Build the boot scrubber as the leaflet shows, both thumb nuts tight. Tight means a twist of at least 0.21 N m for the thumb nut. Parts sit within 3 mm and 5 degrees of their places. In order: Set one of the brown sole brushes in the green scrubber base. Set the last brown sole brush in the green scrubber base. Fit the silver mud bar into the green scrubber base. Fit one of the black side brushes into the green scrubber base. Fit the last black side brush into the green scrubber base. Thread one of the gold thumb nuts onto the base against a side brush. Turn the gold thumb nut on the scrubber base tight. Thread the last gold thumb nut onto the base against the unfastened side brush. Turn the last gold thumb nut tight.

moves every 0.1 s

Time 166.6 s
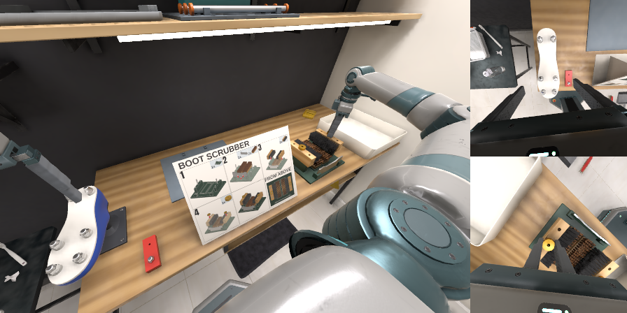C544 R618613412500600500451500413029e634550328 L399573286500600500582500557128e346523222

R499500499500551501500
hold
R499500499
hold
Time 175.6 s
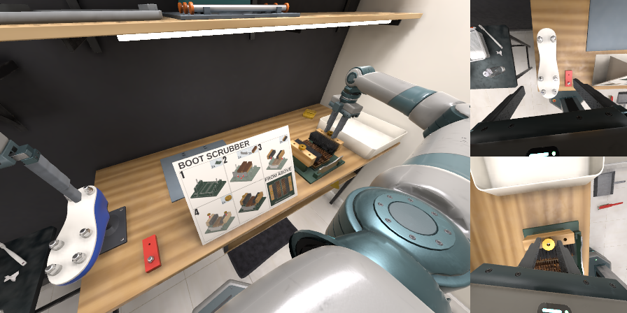C544 R618613411500600500524500403042e635549328 L399573286500600500582500557128e346524222

R500498499500423500500
R500499498500421500500
R500499498500423500500
R499499499501423500500
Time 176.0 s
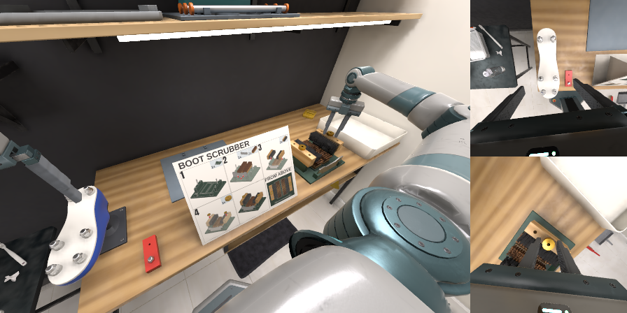C544 R618613411499600500592500462042e635550328 L399573286500600500582500557128e346524222

R500498499501424500500
R500499498501424500500
R500498498500424500500
R500498499500424500500
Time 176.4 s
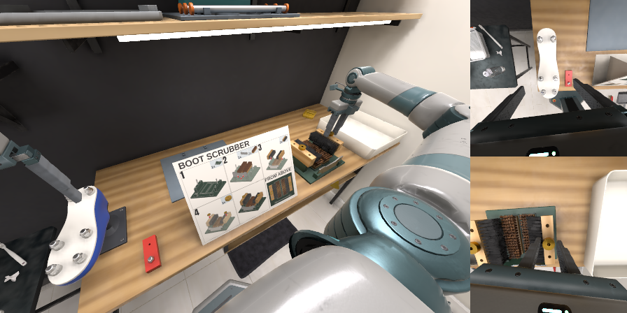C544 R618613411499600500594501533042e635550328 L399573286500600500582500557128e346524222

R499499499500424499500
R499499499501424500500
R499499499501424500500e499503501
R500498498501424500500 Le501498501
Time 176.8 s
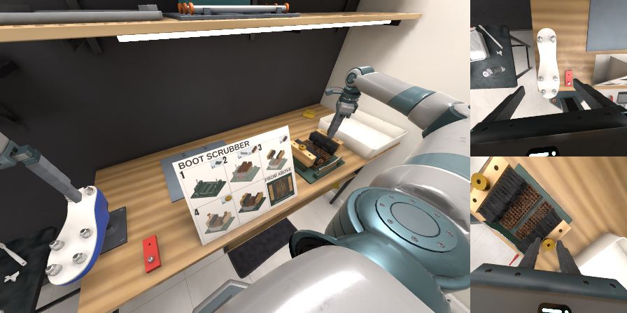C544 R618613411499600500529500596042e635549328 L399573286500600500582500557128e346524222

R500498498501424500500
R500498499501424500500e499502502 Le500498501
R500499499500424500500
R500498499501423500500
